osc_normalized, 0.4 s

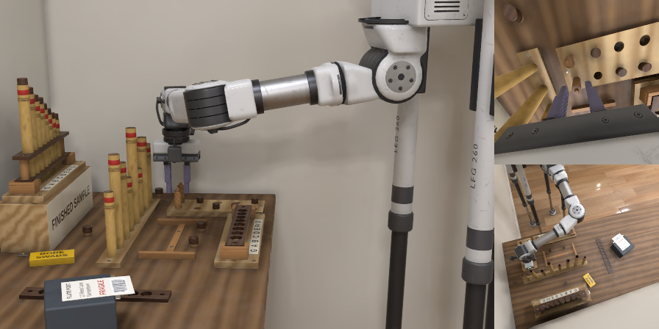R 595 -426 816, 0 -1 -100, -94 34 0, 33. Base. Camera 898 1299 1308, -26 -93 -24, -96 27 -1

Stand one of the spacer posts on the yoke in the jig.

[0.001, 0.000, -0.094, 0.000, 0.000, 0.000, 0.41, 0.000, 0.000, 0.000]
